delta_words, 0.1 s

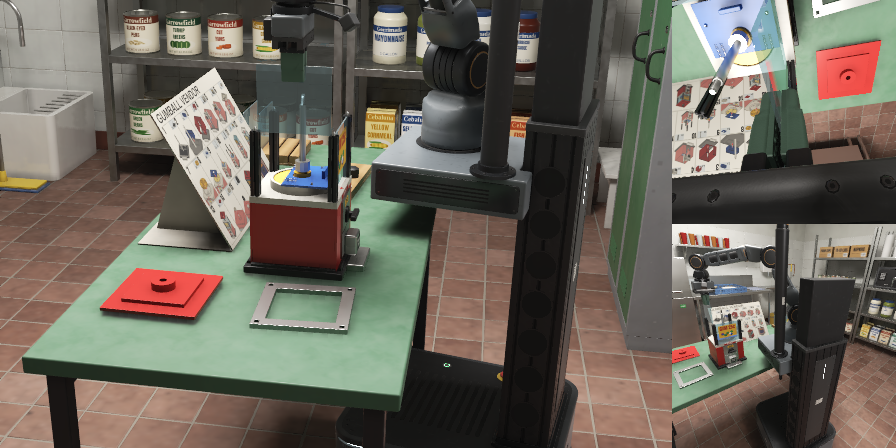R -66 346 1567, 1 100 0, -17 0 -99, 2. Base. Camera 718, 1 37 93, 100 -2 0

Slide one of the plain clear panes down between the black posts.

R down 4 close 2 B500500500
